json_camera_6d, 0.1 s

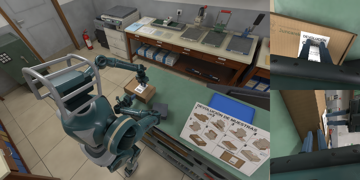R -6 56 1096, 62 -46 63, 6 -78 -62, 14. L 77 -47 1132, 17 57 81, 78 42 -46, 25. Base. Camera 1786, -10 -64 -76
{"right": {"position": [-0.006, 0.056, 1.096], "rotation": [-0.784, -0.422, 0.455, 0.057, -0.779, -0.624], "gripper": 0.014}, "left": {"position": [0.077, -0.047, 1.132], "rotation": [0.597, -0.711, 0.372, 0.784, 0.418, -0.458], "gripper": 0.025}, "base": [0.000, 0.000, 0.000]}

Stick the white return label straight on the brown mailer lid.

{"right": {"position": [-0.005, 0.055, 1.098], "rotation": [-0.784, -0.421, 0.456, 0.058, -0.781, -0.622], "gripper": 0.014}, "left": {"position": [0.062, -0.028, 1.126], "rotation": [0.598, -0.708, 0.377, 0.783, 0.416, -0.462], "gripper": 0.025}, "base": [0.000, 0.000, 0.000]}
